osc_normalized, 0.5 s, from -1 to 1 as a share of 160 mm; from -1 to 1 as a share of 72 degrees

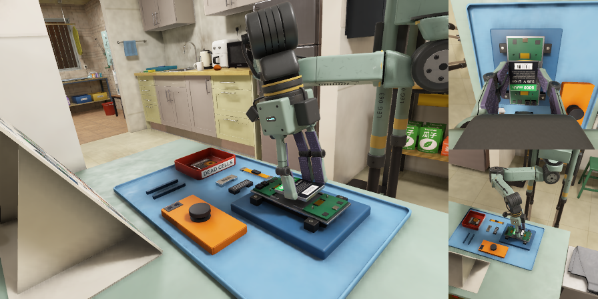R 648 -105 72, -4 20 -98, 100 -7 -5, 56. Base. Camera 1028 107 290, -65 -68 -34, -70 71 -9

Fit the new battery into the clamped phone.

[0.027, 0.001, -0.044, -0.003, -0.006, 0.000, 0.12, 0.000, 0.000, 0.000]
